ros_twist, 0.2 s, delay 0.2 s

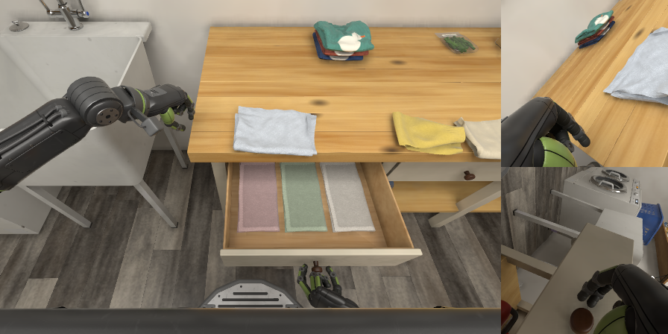R 222 -184 615, 93 -1 -37, 0 100 -1, 51, tips 15 13 124, 24 79 125, 6 80 125, -10 41 64, -22 39 57. L 527 169 894, 21 -15 -97, -80 54 -26, 10, tips 15 -29 124, 15 -65 125, 7 -44 75, -10 -41 66, -21 -39 59. Base. Head 0 56. Camera 97 7 1327, 56 -1 -83, 0 -100 1

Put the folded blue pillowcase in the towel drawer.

right_twist: {linear: {x: -0.015, y: -0.002, z: 0.011}, angular: {x: 0.00, y: 0.00, z: 0.00}}
right_gripper: {position: 0.051}
right_thumb: {thumb_x: 0.000, thumb_y: 0.000, thumb_z: 0.000}
right_index: {index_x: 0.000, index_y: 0.000, index_z: 0.000}
right_middle: {middle_x: 0.000, middle_y: 0.000, middle_z: 0.000}
right_ring: {ring_x: 0.000, ring_y: 0.000, ring_z: 0.000}
right_little: {little_x: 0.000, little_y: 0.000, little_z: 0.000}
left_twist: {linear: {x: 0.000, y: 0.000, z: 0.000}, angular: {x: 0.00, y: 0.00, z: 0.00}}
left_gripper: {position: 0.011}
left_thumb: {thumb_x: 0.000, thumb_y: 0.000, thumb_z: 0.000}
left_index: {index_x: 0.000, index_y: 0.000, index_z: 0.000}
left_middle: {middle_x: 0.000, middle_y: 0.000, middle_z: 0.000}
left_ring: {ring_x: 0.000, ring_y: 0.000, ring_z: 0.000}
left_little: {little_x: 0.000, little_y: 0.000, little_z: 0.000}
cmd_vel: {linear: {x: 0.000, y: 0.000}, angular: {z: 0.00}}
head: {pan: 0.00, tilt: 0.00}
